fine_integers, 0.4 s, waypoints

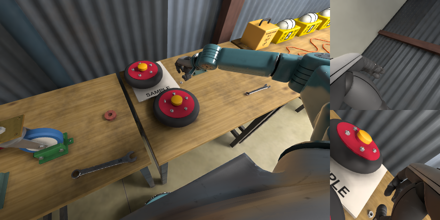R 591 -336 83, 18 -2 -98, 98 10 17, 10, tips 17 29 106, 18 65 108, 6 43 74. L 434 438 631, 100 -9 2, -8 -96 -26, 96, tips 15 12 123, 21 -106 124, 4 -106 125. Base. Head -25 54. Camera 134 -31 535, 53 -25 -81, -42 -91 0
59079,-33599,8309,20107,22127,1511,1035,1710,2890,10614,1772,6514,10794,636,4337,7386,43390,43819,63099,-20808,3644,-21541,9600,1513,1194,12311,2122,-10563,12425,408,-10616,12530,0,0,0,-4384,9407

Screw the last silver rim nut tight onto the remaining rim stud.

62069,-36798,2727,25862,17843,-25,1042,1661,2949,10665,1761,6444,10813,635,4313,7369,43400,43824,63096,-20807,3646,-21542,9600,1512,1192,12311,2122,-10561,12426,408,-10614,12531,1,-1,-1,-4380,9407
